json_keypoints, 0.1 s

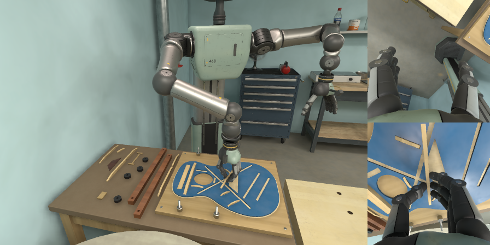R 503 -83 67, -1 0 -100, 68 73 0, 3, tips 0 -12 145, 23 10 147, 0 9 147, -23 9 147. L 371 415 275, -1 1 -100, 0 -100 -1, 126, tips 0 76 145, 23 -74 147, 0 -74 147, -23 -74 147. Base. Camera 1226 -391 670, -90 15 -41, 17 98 -3
{"right": {"points": [503.6, -83.7, 187.5, 494.7, -91.8, 67.5, 510.6, -74.6, 67.4], "thumb": [0.0, -11.9, 144.8], "index": [23.0, 9.6, 146.7], "middle": [0.0, 9.3, 146.9], "ring": [-23.0, 9.1, 146.6]}, "left": {"points": [371.9, 414.4, 395.4, 370.9, 342.1, 275.0, 371.0, 488.2, 275.9], "thumb": [0.0, 75.7, 144.9], "index": [23.0, -74.1, 146.5], "middle": [0.0, -74.1, 146.5], "ring": [-23.0, -74.1, 146.5]}, "base": [0.0, 0.0, 0.000]}

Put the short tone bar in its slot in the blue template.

{"right": {"points": [526.6, -36.9, 187.6, 519.6, -44.1, 67.6, 533.5, -29.7, 67.6], "thumb": [0.0, -7.5, 142.9], "index": [23.0, 7.3, 145.7], "middle": [0.0, 6.0, 145.7], "ring": [-23.0, 6.7, 145.6]}, "left": {"points": [371.8, 414.3, 395.5, 370.9, 341.9, 275.1, 371.0, 488.0, 275.9]}, "base": [0.1, 0.1, 0.000]}
